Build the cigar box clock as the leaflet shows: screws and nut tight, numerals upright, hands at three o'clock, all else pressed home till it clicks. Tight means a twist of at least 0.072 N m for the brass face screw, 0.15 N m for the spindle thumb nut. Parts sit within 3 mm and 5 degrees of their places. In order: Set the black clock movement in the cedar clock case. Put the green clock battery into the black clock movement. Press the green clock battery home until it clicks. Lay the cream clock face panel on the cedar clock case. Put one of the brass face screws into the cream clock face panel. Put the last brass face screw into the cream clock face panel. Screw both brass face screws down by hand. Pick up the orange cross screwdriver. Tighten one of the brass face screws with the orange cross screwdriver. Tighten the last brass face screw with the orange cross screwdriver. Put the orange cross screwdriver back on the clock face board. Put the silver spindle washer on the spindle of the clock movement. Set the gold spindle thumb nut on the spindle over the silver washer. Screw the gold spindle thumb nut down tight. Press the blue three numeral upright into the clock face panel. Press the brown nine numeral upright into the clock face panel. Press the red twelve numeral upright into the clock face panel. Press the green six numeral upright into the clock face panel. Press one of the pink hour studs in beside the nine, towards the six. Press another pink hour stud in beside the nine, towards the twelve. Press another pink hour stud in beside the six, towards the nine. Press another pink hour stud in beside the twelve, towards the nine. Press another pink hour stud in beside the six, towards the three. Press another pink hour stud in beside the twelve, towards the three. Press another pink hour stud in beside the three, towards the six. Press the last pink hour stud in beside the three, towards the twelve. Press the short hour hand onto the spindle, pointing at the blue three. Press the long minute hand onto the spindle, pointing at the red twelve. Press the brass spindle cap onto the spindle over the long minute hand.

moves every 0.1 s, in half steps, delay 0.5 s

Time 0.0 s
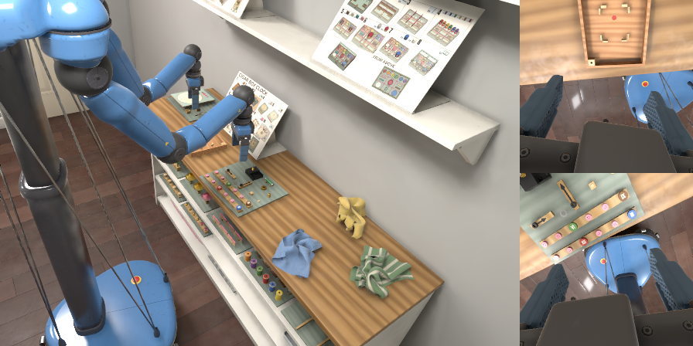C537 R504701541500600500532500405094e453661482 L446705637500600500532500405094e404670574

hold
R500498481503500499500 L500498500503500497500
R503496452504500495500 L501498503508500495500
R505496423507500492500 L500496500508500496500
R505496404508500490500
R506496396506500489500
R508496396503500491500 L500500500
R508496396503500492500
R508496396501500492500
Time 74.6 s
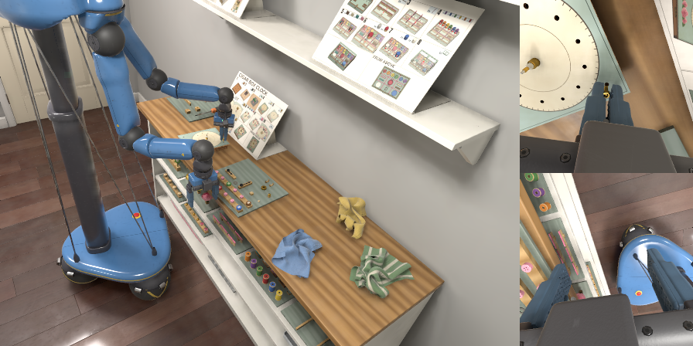C537 R474741512500600500415500447088e403698546 L482750637500600500600500494008e403685647

hold
hold
hold
L497504501500544500500
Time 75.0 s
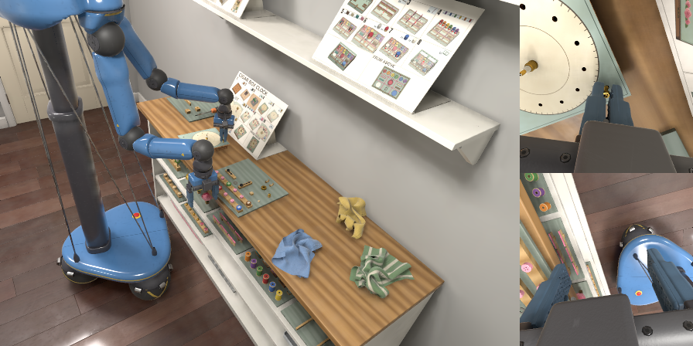C537 R474741512500600500415500447088e403698546 L483754637500600500600500494008e404685647

L497504501500586500500
L497502501500600500500
L498502499500604500500
L498502499502604501500
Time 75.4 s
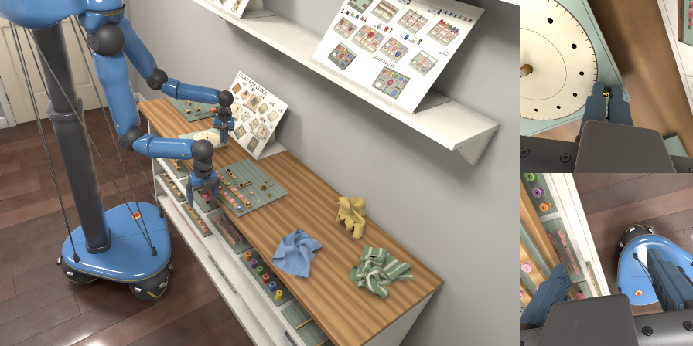C537 R474741512500600500415500447088e403698546 L483754637500600500599500489008e404685647

L500502500502602501500
L500502500500602500500
L500502500500596500514
L500502500500560500508
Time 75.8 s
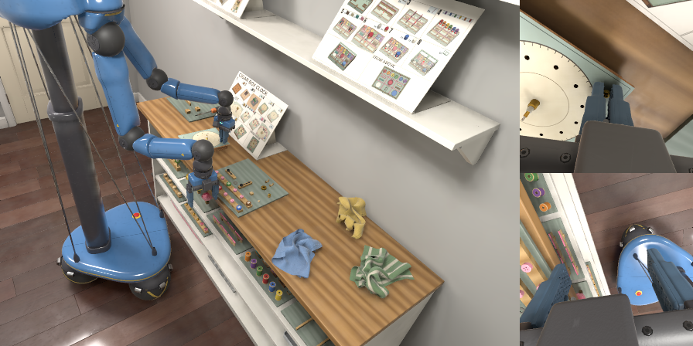C537 R474741512500600500415500447088e403698546 L483755637500600500564499423008e404685647

hold
hold
hold
L500500500
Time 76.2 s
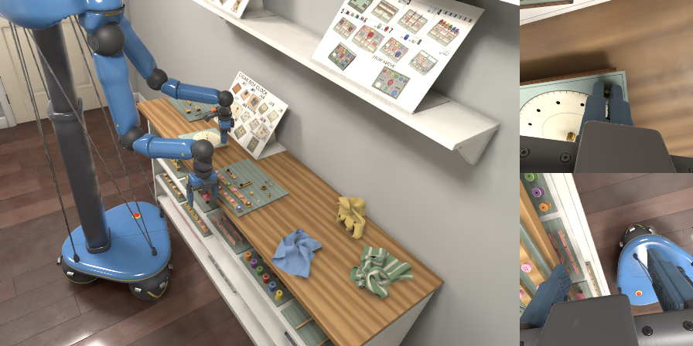C537 R474740512500600500415500447088e403698546 L483755637500600500498500400008e404685647

hold
hold
L497478503500496500500
L494462511500490500506
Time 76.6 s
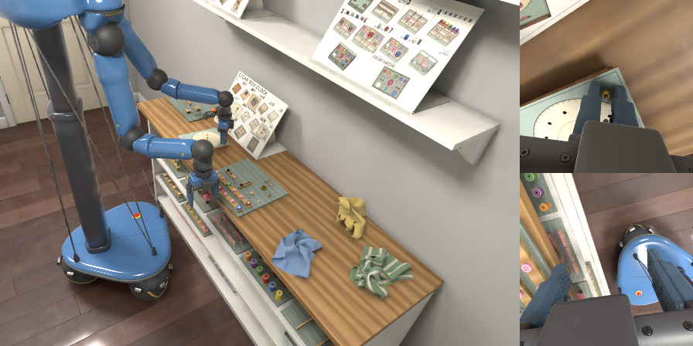C537 R474741512500600500415500447088e403698546 L483755637500600500494500400016e404685647

L480470537500478500500
L467488562500470500500
L459498577500466500500
L458500581499464502500
L458500581499464502500
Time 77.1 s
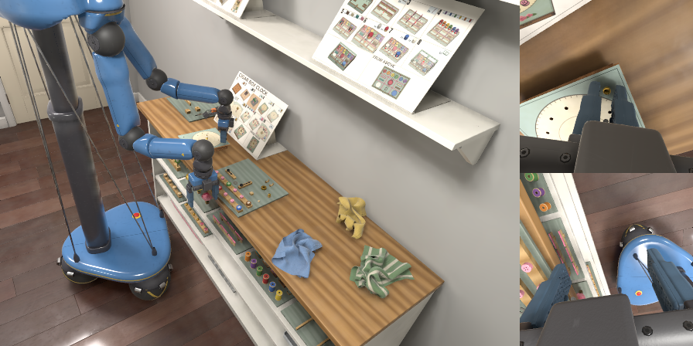C537 R474741512500600500415500447088e403698546 L482750639501600500500500400016e403686647

L458500581502466501500
L461502579502466501500
L459500579500464500500
L458500581500466500500
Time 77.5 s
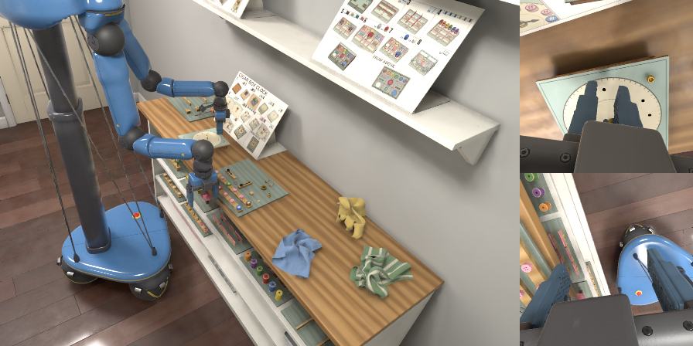C537 R474740512500600500415500447088e403698546 L473749656500600499526499404022e394691653

L458500581502466501500
L461500579502466501500
L459500579500466500500
L459500579500464500500
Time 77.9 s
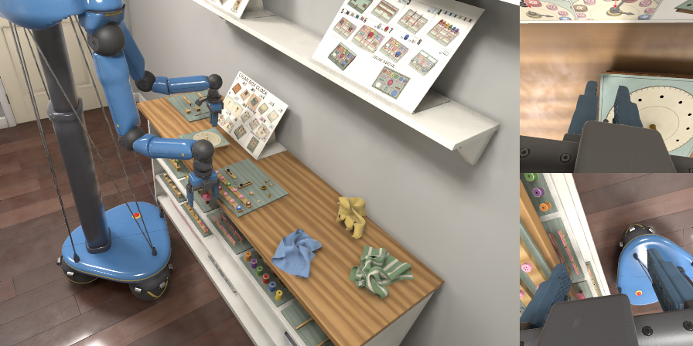C537 R474741512500600500415500447088e403698546 L464749674501600499551499414022e386694658

L459500579502464501500
L459500579501466503500
L459500579499466502500
L461500579500466500500
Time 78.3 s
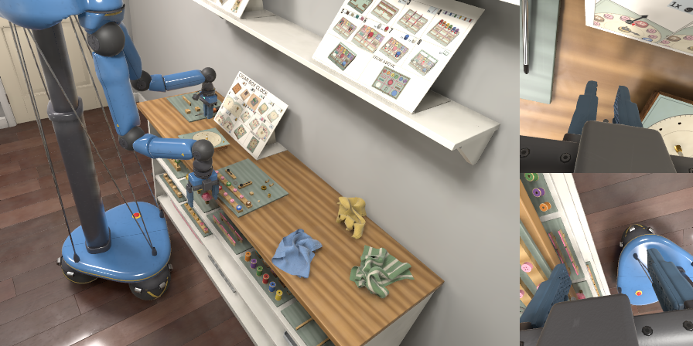C537 R474741512500600500415500447088e403698546 L456749689501600499569499428022e380695662

L461502577502466501500
L467510562502470501500
L476516542502474501500
L490512522502484501500
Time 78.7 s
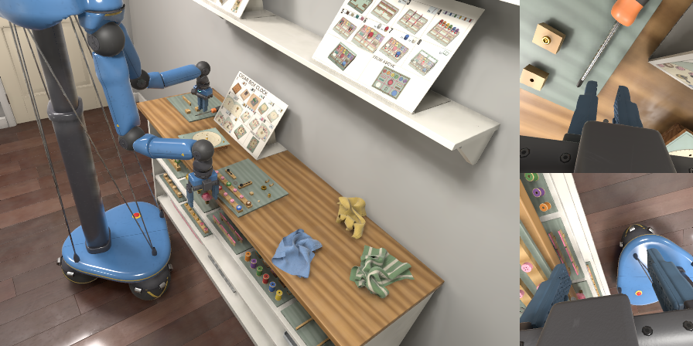C537 R474741512500600500415500447088e403698546 L445749709500600499588499453022e378695667

hold
L500500500
hold
L498500499
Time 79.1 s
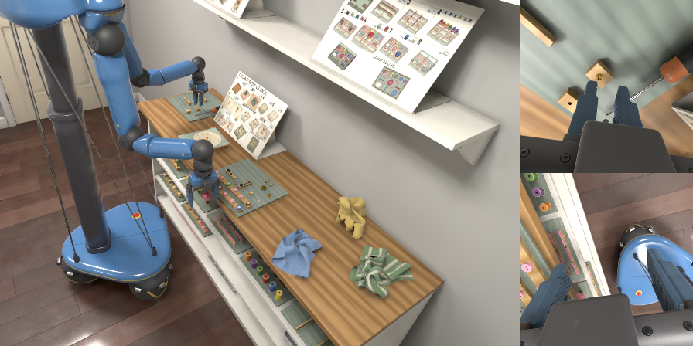C537 R474740512500600500415500447088e403698546 L439752721500600500596500471022e377695671

L499510497
L497520497
L497522497
L499518497
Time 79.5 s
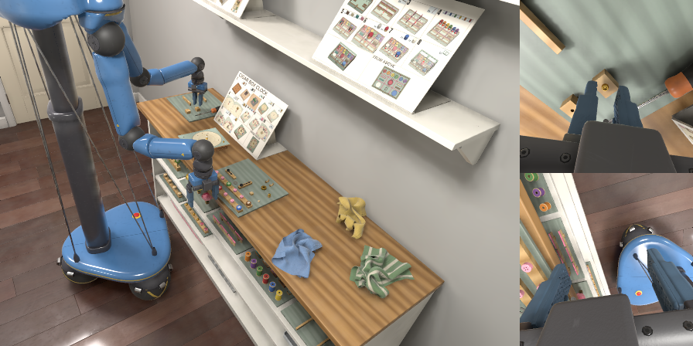C537 R474741512500600500415500447088e403698546 L439752722500600500596500473022e377695671

hold
L500502500
L500500500498500499478
hold
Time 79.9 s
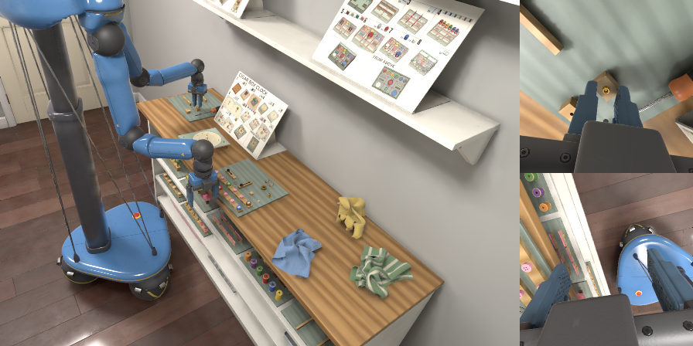C537 R474741512500600500415500447088e403698546 L438756721500600500596500473022e376695670

hold
hold
hold
hold
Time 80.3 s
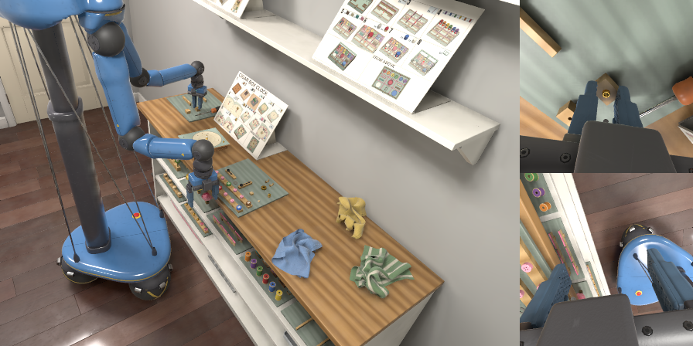C537 R474741512500600500415500447088e403698546 L438757721500600500596500473022e377695671

hold
hold
R500500500500500500460 L500478500
R500500500500494500460 L499454497500494500500
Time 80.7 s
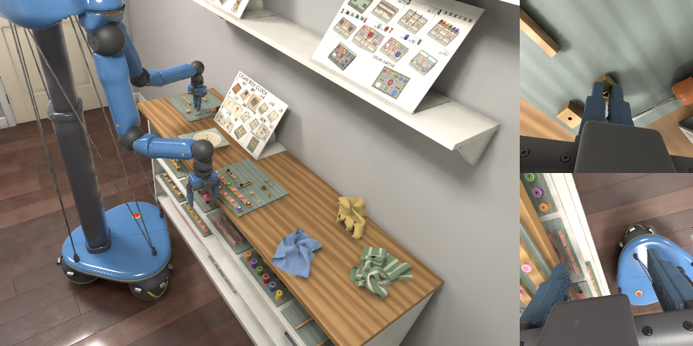C537 R474741512500600500415500447088e403698546 L438757721500600499596500473008e377695671

R500498500500458500460 L498448482500482500500
R500498500500420500460 L497454461500470500500
R500500500500406500460 L496472435500464500500
R500500500500404500466 L493490414500464500500
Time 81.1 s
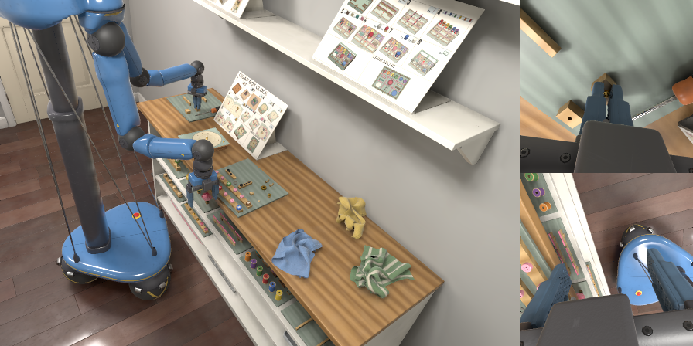C537 R474741512500600500415500447088e403698546 L438755721500600499596500473007e377695671

R498500499500402500500 L492500406500464500500
R498500499500402500500 L492502404498464499500
R500500500500402500500 L494500406498464499500
R500500500500402500500 L494500406497464501500
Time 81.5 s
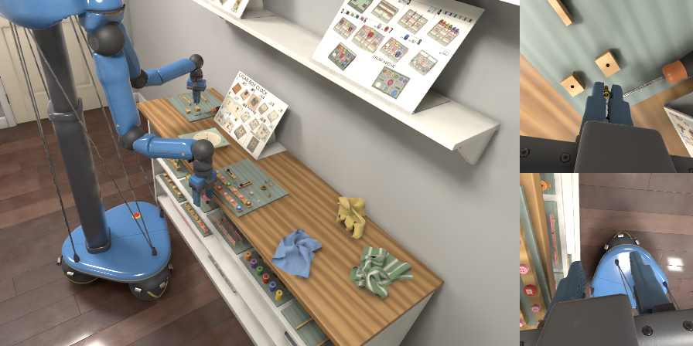C537 R474740512500600500451500413048e403698546 L438745713501600500600499493007e373696666

R500498500500404500500 L494502404497464501500
R500498500500404500500 L492502404500464500500
R500500500498402499500 L492500404500464500500
R500500500498402499500 L494500406498464499500
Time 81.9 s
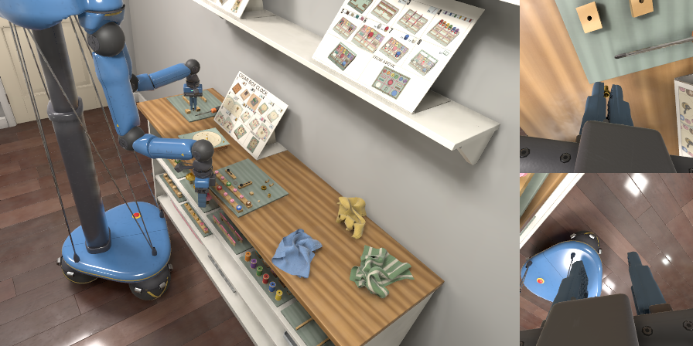C537 R474741512500600500533500406026e403698546 L436745689501600500597499525007e365699657

R500500500500402500500 L494500406498464499500
R500498500500402500500 L494500406498464499500
R500500500500402500500 L494502406498464499500
R501500504500408500500 L495506413498466499500
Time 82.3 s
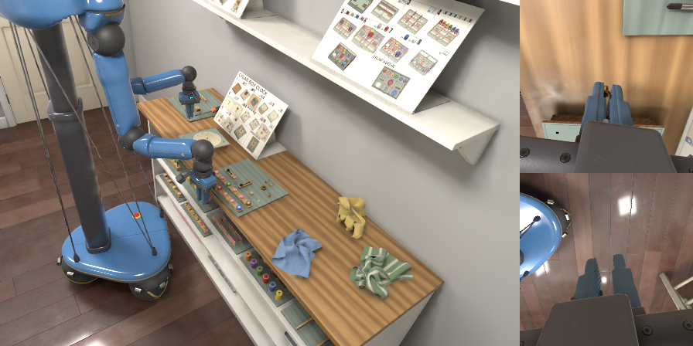C537 R474741512500600500584500445017e403698546 L435745670500600501588499547007e358699653

R502502530500432500500 L497520444497476501500
R503504563500458500500 L498532476497486501500
R505506585498466499500 L500524494
R508506596500464500500
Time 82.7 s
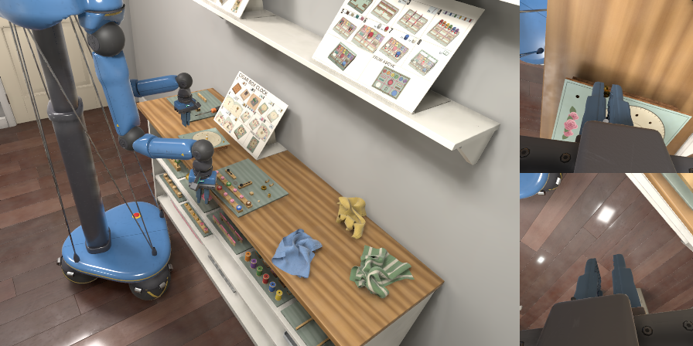C537 R474741512500600500597500526017e403698546 L433746647501600501569499572007e354699653

R506506600500464500500
R506506600500464500500
R507508598502462501500
R507508598502462501500
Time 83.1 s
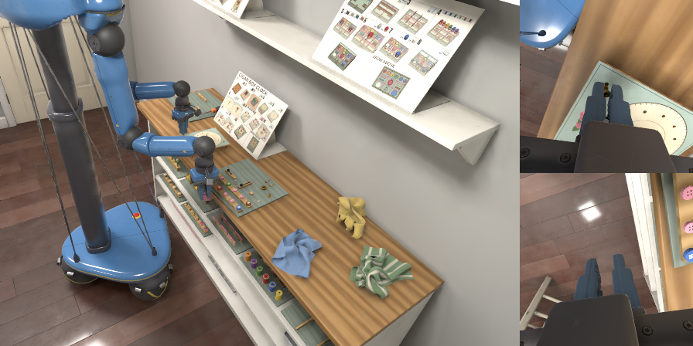C537 R475742527500600499581500559017e400699548 L433751641500600500562500578007e354699653

R507506598502464501500
R508506601502464501500
R508506601503462499500
R508506601503462499500
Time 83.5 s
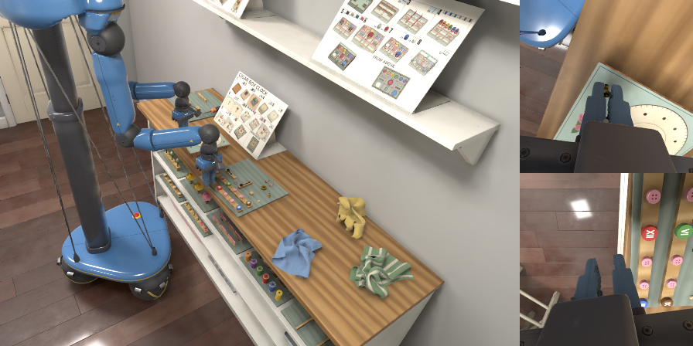C537 R476743546500600499564501577017e398699551 L433751642500600500562500578007e354699653

R508508601502462501500 L500500500
R508508601500462500500
R509506599500464500500
R508506601502464501500
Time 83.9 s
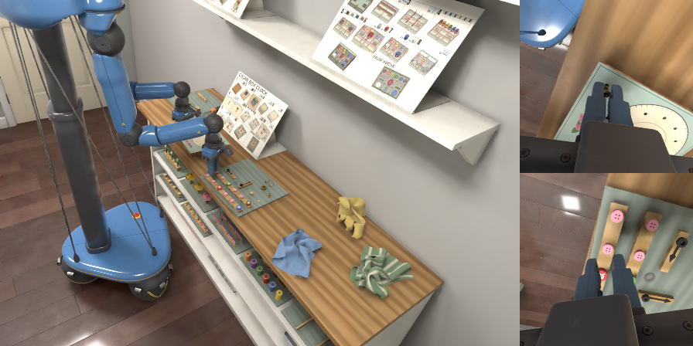C537 R478745571500600499535500594017e400699553 L433751642500600500562500578007e354699653

R508506601502462501500
R509506599502462501500
R509504599503464499500
R508506601503464499500
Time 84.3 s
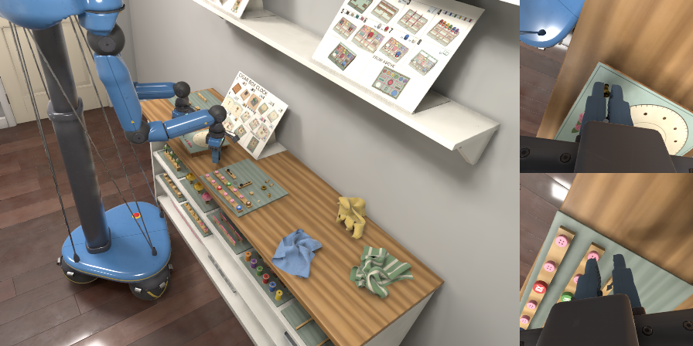C537 R479746591500600499510501599017e407698559 L433751641500600500562500578007e354699653

R508506601500462500500
R508506596500464500500
R506512579502470501500
R504520555502478501500
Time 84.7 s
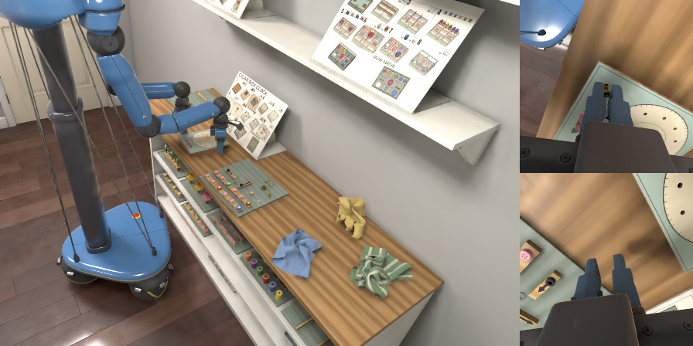C537 R481748613500600499481501598017e415694568 L433751642500600500562500578007e354699653

R503514527
hold
R500498500
hold
